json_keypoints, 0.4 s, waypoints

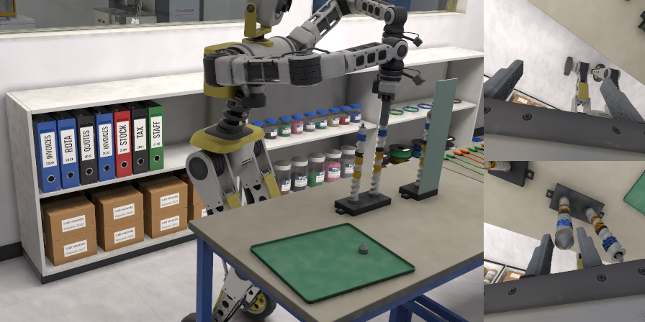R 493 9 275, 0 0 -100, 25 -97 0, 34. L 378 317 332, 0 0 -100, 0 -100 0, 110. Base. Camera 1030 -1572 741, -51 78 -36, 83 56 4
{"right": {"points": [493.1, 8.8, 394.8, 486.5, 35.0, 274.8, 500.2, -17.6, 274.9]}, "left": {"points": [378.2, 316.9, 452.2, 378.2, 251.9, 332.2, 378.2, 381.9, 332.2]}, "base": [0.0, 0.0, 0.000]}

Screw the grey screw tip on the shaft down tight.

{"right": {"points": [493.5, 8.4, 394.8, 468.9, 19.5, 274.7, 518.6, -2.7, 274.9]}, "left": {"points": [378.2, 316.8, 452.5, 378.2, 251.8, 332.6, 378.2, 381.8, 332.5]}}
